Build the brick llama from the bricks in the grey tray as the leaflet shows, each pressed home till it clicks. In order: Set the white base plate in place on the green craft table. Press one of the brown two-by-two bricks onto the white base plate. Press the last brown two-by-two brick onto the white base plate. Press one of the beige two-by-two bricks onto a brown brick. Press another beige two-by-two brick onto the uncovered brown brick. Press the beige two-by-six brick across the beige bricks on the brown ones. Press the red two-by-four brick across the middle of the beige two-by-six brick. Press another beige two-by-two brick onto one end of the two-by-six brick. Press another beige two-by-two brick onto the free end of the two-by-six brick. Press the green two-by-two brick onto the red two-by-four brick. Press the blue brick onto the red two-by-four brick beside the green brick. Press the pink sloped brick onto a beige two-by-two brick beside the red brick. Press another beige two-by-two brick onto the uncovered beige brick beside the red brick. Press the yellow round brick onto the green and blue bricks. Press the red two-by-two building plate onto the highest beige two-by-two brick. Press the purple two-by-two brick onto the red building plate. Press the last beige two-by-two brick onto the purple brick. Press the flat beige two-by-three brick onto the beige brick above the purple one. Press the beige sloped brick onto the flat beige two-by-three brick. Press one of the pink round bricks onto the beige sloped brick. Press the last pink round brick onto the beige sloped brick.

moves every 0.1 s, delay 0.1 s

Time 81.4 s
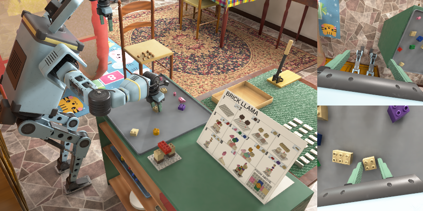C539 R500762561513598514572500430043e438701499 L424688668500600500554500416110e368652718

R499501500500500500460
R499500500500500500460
R500500500500500500467
hold
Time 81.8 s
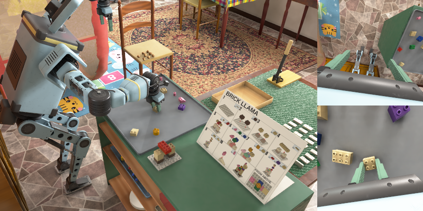C539 R500762561513598514572500430030e438701499 L424688668500600500554500416110e368652718

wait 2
R500489500
R500479498
R503473487
R506472474499502500500
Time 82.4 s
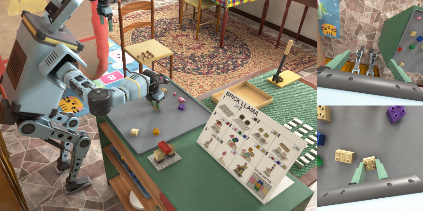C539 R500757560513598514572500430030e438700499 L424688668500600500554500416110e368652718

R508477462500503500500
R510484453500504500500e482476489
R511488450500504500500e483480491
R511490450500504500500e485483493
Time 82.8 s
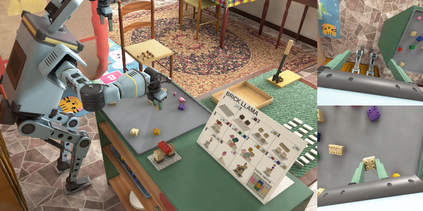C539 R503748545514598513569500427030e432690494 L424688668500600500554500416110e368652718

R511490449500504500500e489488495
R511490450500504500500
R511490450499504500500
R511490450499504500500
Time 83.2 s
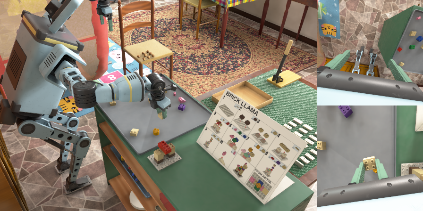C539 R508743522514598513564500423030e426685492 L424688668500600500554500416110e368652718

R511491449500504500500
R511491449500504499500
R512491450499504499500
R512493450499504500500
